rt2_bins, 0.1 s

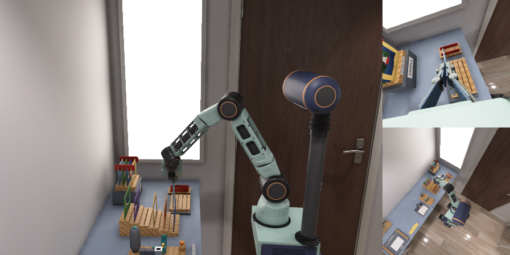R 468 -293 148, 5 -72 -69, -100 -7 0, 1. Base. Camera 259 1279 850, 8 -96 -27, -100 -8 1

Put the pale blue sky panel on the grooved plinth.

0 128 127 127 128 128 128 255 128 128 128
